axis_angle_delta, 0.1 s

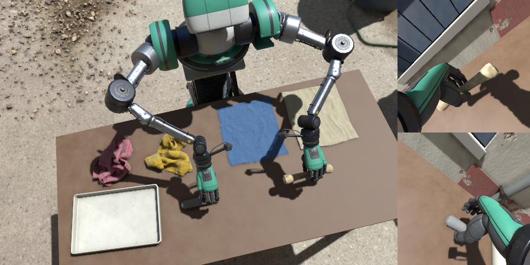R 598 -140 890, 11 0 -99, 99 -1 11, 61, tips 15 9 125, 21 85 125, 4 85 125, -12 86 122, -28 88 109. L 623 237 897, 24 -1 -97, -97 4 -24, 24, tips 15 -26 124, 21 -65 125, 4 -65 125, -12 -64 122, -27 -64 109. Base. Camera 928 -178 2154, -42 3 -91, 21 97 -7

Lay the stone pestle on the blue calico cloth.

right position: 0.4 -3.5 -1.0; rotation: 0.00 -0.69 -0.72 0.7; gripper: 6.2; thumb: 0.0 0.0 0.0; index: 0.0 0.0 0.0; middle: 0.0 0.0 0.0; ring: 0.0 0.0 0.0; little: 0.0 0.0 0.0
left position: 0.0 0.0 0.2; rotation: 0.14 -0.97 0.18 0.1; gripper: 0.9; thumb: 0.0 -1.8 -0.5; index: -0.1 1.1 -0.3; middle: 0.0 0.3 -0.1; ring: 0.0 0.3 -0.1
base: 0.0 0.0 0.0
